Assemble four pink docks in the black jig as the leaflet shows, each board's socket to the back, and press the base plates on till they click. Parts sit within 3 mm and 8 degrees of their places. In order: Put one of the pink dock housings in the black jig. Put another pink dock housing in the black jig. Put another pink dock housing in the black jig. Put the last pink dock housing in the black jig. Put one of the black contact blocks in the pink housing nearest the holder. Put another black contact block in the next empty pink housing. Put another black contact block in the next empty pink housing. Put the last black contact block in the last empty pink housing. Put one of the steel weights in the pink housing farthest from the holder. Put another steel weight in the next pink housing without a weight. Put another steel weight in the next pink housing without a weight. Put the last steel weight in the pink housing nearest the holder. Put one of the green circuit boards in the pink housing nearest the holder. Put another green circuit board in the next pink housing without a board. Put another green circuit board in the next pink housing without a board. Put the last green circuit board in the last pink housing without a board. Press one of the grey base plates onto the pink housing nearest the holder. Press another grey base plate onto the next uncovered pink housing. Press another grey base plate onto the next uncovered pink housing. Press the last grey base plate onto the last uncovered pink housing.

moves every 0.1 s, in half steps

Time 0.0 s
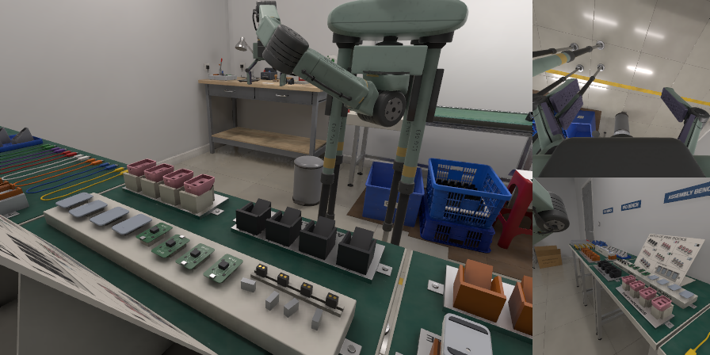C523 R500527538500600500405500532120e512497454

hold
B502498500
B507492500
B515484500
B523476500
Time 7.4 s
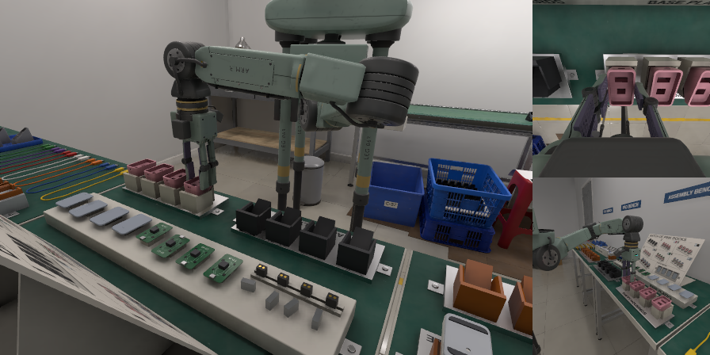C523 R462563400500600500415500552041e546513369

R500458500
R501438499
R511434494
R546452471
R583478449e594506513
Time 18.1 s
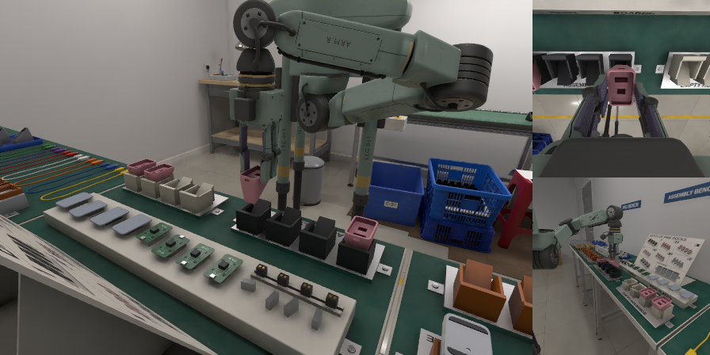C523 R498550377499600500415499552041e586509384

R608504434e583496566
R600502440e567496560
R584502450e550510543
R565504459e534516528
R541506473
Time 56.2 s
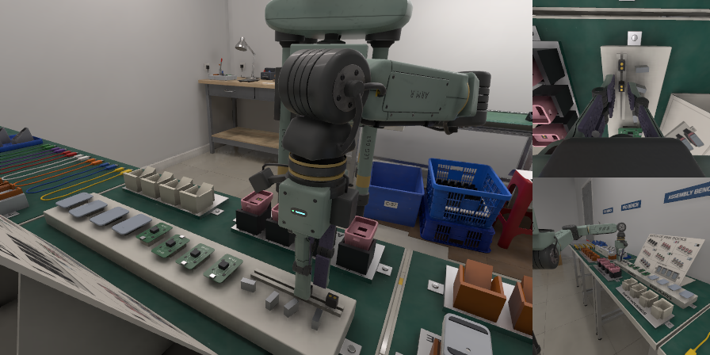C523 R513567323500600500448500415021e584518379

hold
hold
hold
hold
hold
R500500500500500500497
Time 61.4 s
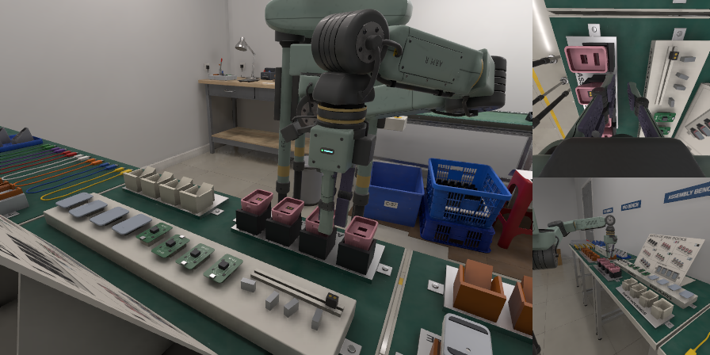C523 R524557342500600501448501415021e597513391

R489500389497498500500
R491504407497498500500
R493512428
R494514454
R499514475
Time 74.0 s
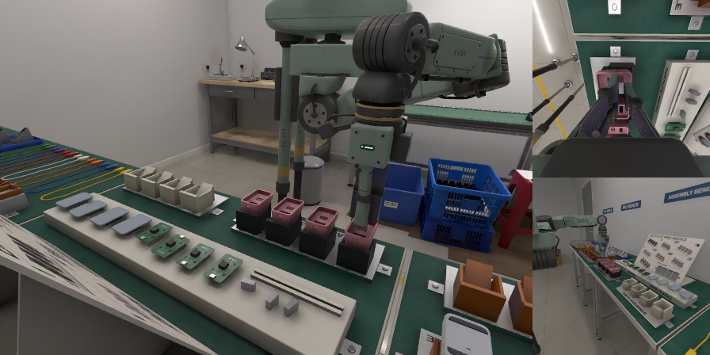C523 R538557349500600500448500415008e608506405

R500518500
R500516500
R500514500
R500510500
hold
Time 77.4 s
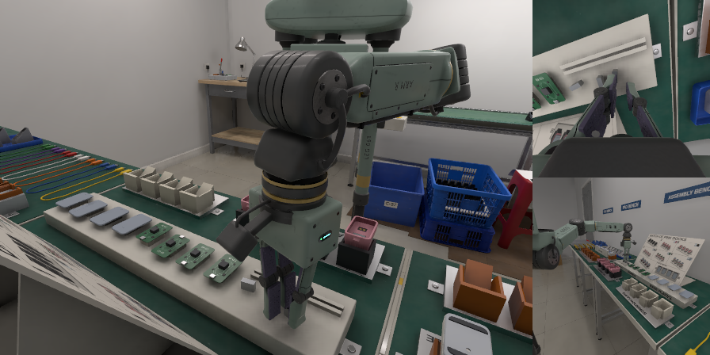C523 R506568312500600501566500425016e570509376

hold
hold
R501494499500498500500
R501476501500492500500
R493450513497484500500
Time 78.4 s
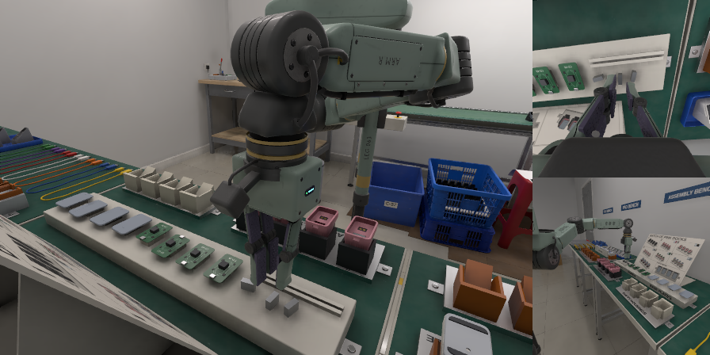C523 R502561320500600499579500438017e572506377

R499510501
R500504500
hold
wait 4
R500508500
R500518500
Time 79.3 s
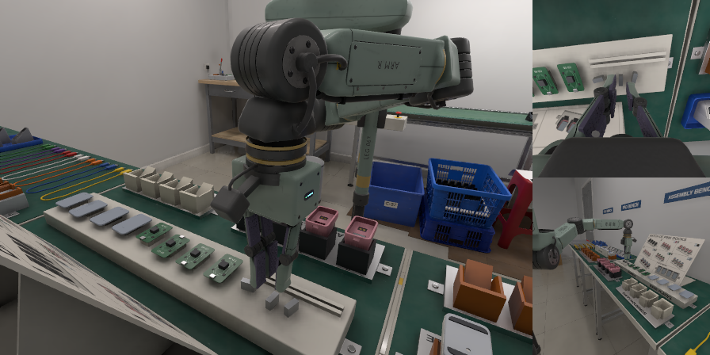C523 R502562320500600500579500439017e572506377

R500528500
R499530501
R499524501
R500514500
R500506500
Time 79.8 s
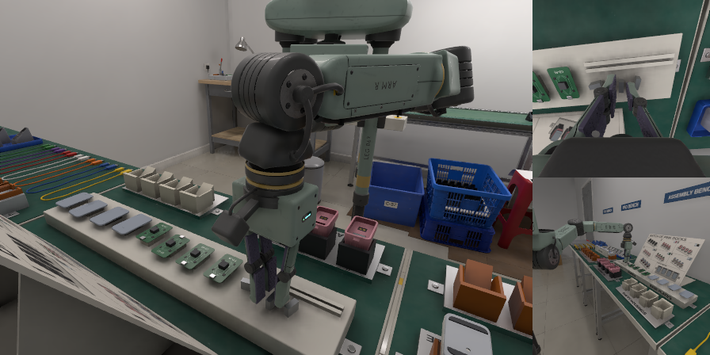C523 R502568320500600500579500439017e573509376

hold
hold
R500500500500498500491
hold
hold
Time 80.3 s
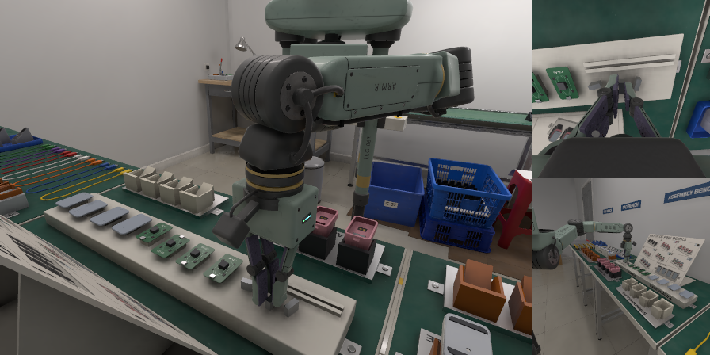C523 R502569320500600500580500439008e573509376

hold
hold
R500500500500500500497
hold
hold
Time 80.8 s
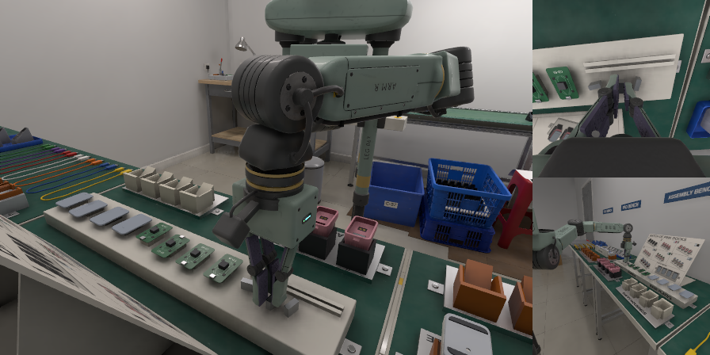C523 R502569320500600500580500439008e573509376

R500484500500502500500
R501464501500508500500
R506444511500528500500
R514436526500554500500
R530452553500576500500
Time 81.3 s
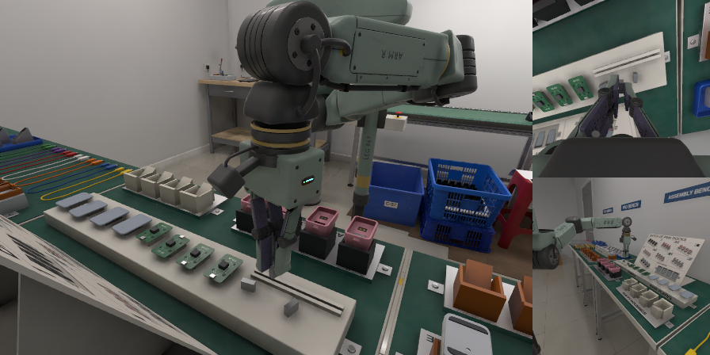C523 R504557324500600499560500420008e574505379

R544476576501588499500
R551492589501594499500
R552498591503594500500
R552502591503594500500
R549502589503590500500
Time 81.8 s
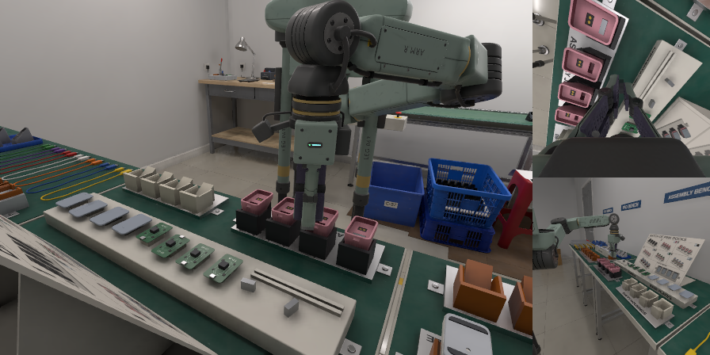C523 R517555347500600499479499402008e594508389

R541504573503574500500
R532506557503554500500
R520510537501528499500
R511512521501512499500
hold
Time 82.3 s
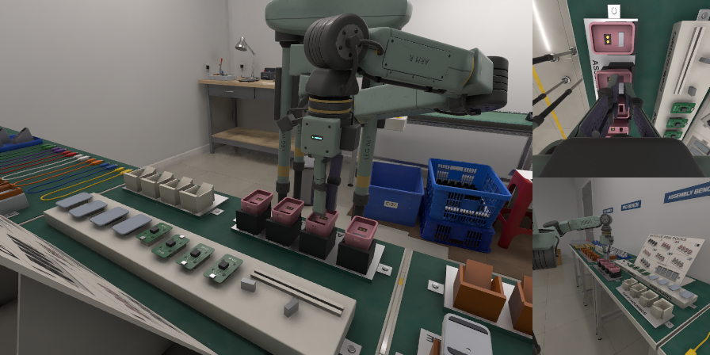C523 R523557358500600499447500415008e603513396

R500504500
hold
hold
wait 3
R500506500
R500512500
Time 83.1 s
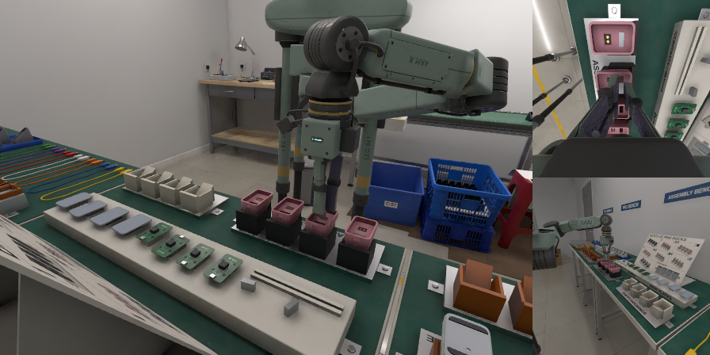C523 R523558358500600500447500415008e603514396

R500516500
R500516500
R500514500
R500510500
R500506500
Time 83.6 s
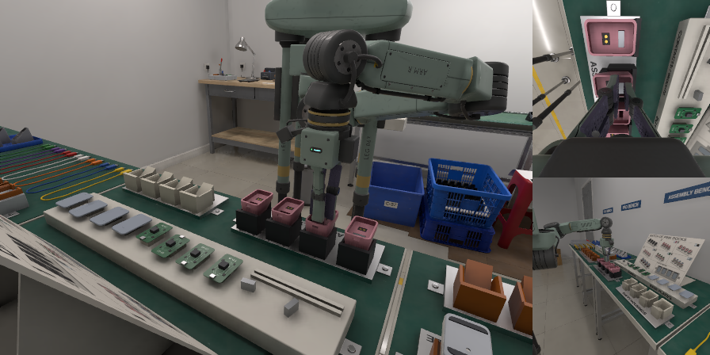C523 R523561358500600500447500415008e604515396

hold
hold
R500502500500500500509
R500500500
hold
hold
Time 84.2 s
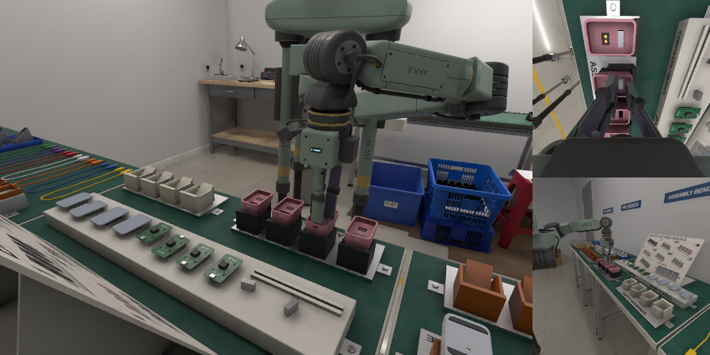C523 R523561358500600500447500415017e604515396

hold
hold
R500494494
R495482485500496500500
R486478460500474500500
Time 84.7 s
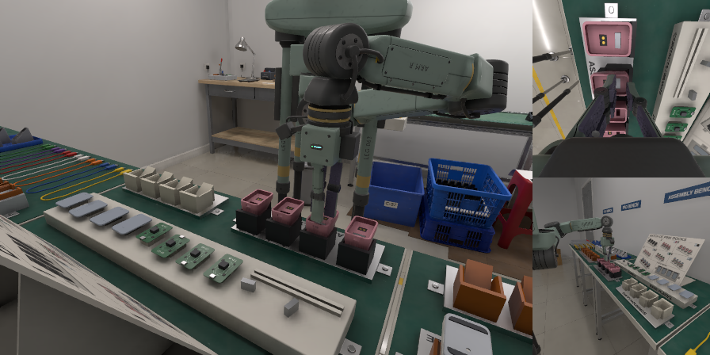C523 R523559356500600500450500413017e603514395

R472484427500442500500
R465492405500416500500
R462498397500404500500
R462500397497402500500
R462500400497404500500
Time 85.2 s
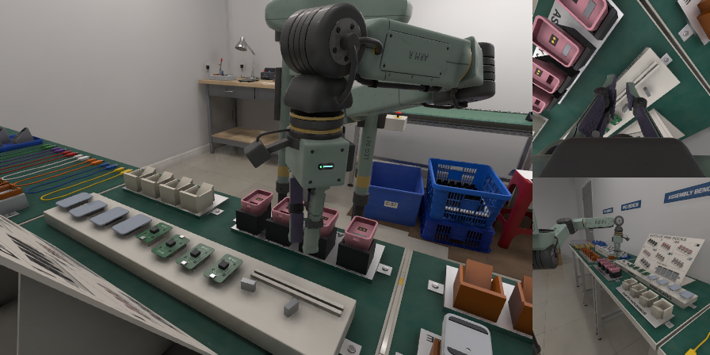C523 R513557331500600501526501403017e587508385

R467506409497414500500
R473516426497430500500
R483520454497454500500
R492520476497474500500
R497514492497490500500
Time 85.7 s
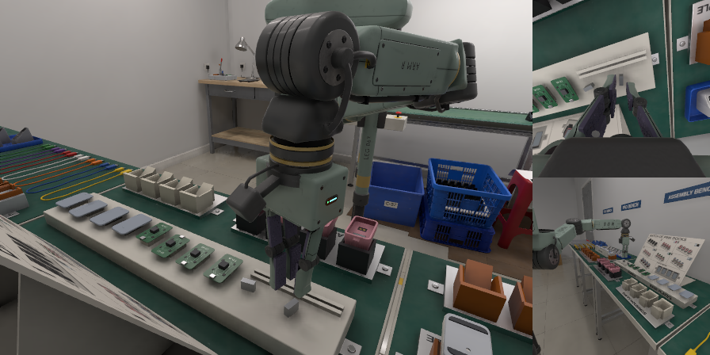C523 R508561317500600500567500425017e574508378

hold
R500502500500500500500
hold
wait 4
R501508501500498500500
R501518501
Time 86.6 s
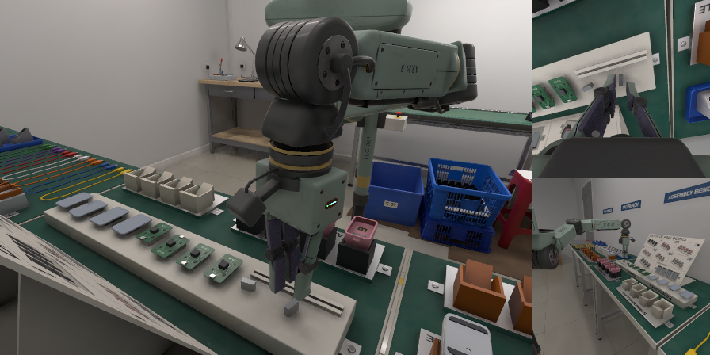C523 R508562317500600500567500426017e575508378

R500526500
R497530500
R497526500
R500516500
R501506501500498500500
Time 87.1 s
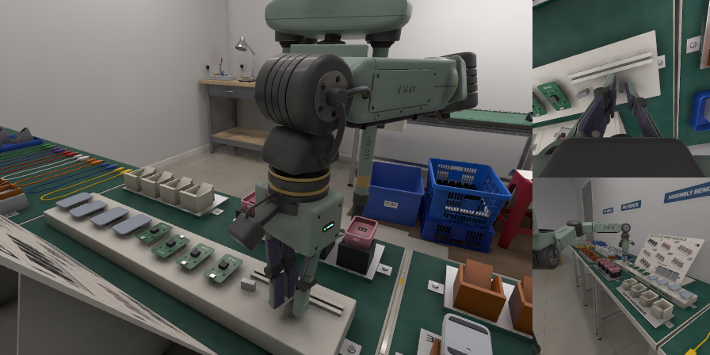C523 R508569317500600500567500426017e575511377

hold
R500500500
R499500499500500500491
hold
hold
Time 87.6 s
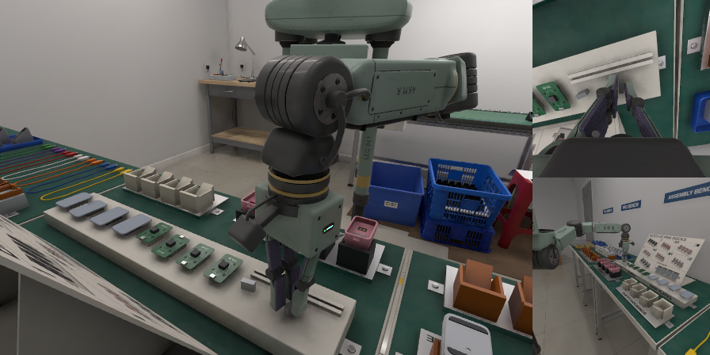C523 R508569317500600500568500427009e575511377

hold
hold
hold
R500482500500502500497
R500462503500506500500
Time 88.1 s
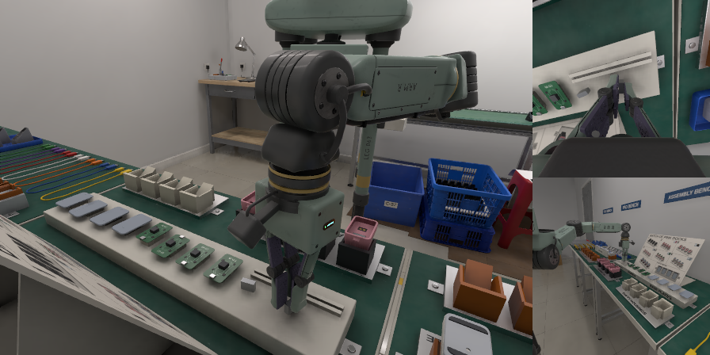C523 R508566317500600500567500426008e575511377

R501442514500524500500
R501438534500544500500
R501454569500564500500
R501476602500578500500
R502492622500588500500
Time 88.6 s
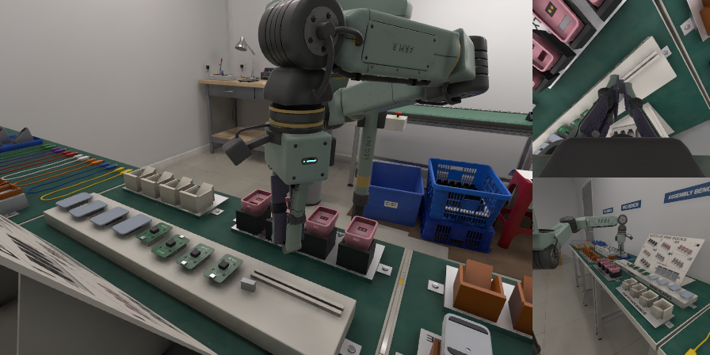C523 R508555334500600499521499402008e582505382

R502498624501588499500
R502500624503588500500
R502502616503580500500
R501504593503562500500
R500506568503544500500
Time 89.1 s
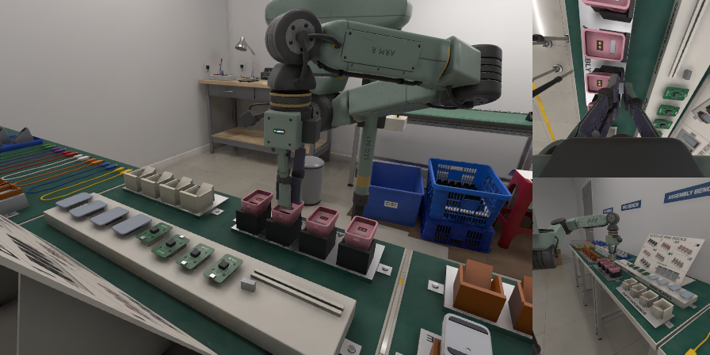C523 R509555363500600499454499411008e594509389

R500510544503524500500
R501512523503508500500
R500508508
hold
hold
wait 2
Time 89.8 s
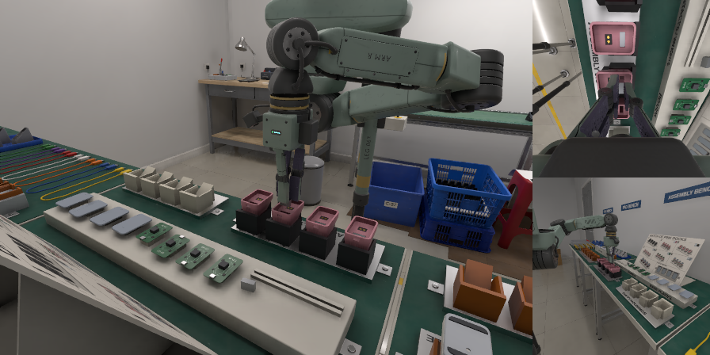C523 R509557367500600500448500415008e595511390

hold
hold
R499506499500502500500
R499514499
R500518500
R500516500
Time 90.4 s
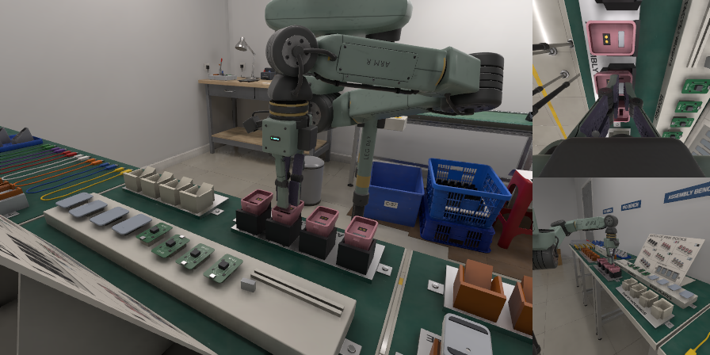C523 R509560367500600500447500415008e595512389

R500514500
R500510500
hold
R500502500
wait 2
R500502500500500500509
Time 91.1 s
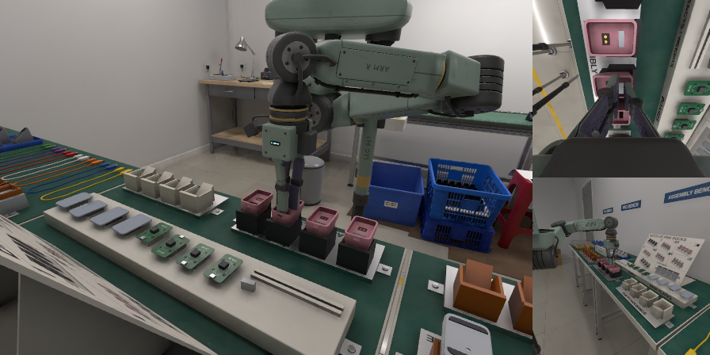C523 R509561367500600500447500415007e595513389

R500500500
hold
hold
R498496496
R494484486
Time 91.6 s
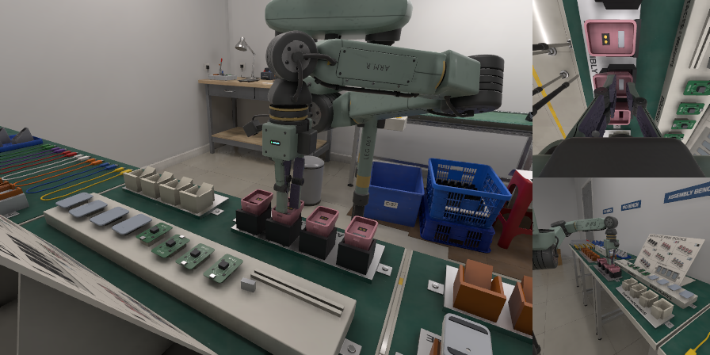C523 R509561367500600500447500415017e595512389

R486478462500498500500
R475482430500492500500
R465492405500486500500
R459496391500486500500
R461500393497486500500
